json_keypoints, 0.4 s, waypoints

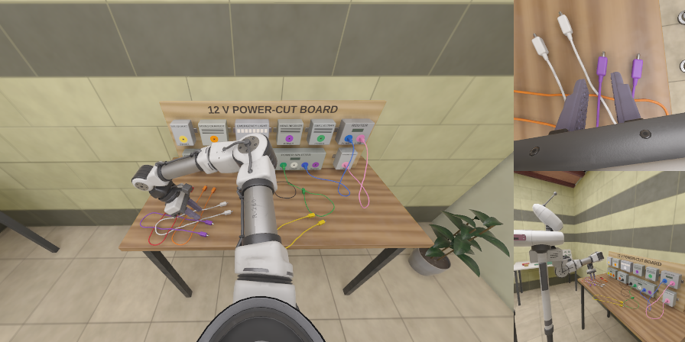R 644 259 878, 8 -48 -87, -99 -15 0, 27. Base. Camera 255 5 1435, 76 4 -65, 6 -100 0
{"arm": {"points": [634.4, 316.7, 982.6, 666.9, 262.0, 878.2, 620.1, 255.1, 877.9]}, "base": [0.0, 0.0, 0.000]}

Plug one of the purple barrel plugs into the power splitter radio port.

{"arm": {"points": [634.8, 297.8, 959.5, 670.3, 243.5, 855.0, 617.6, 235.7, 854.8]}, "base": [0.4, -0.4, 0.000]}
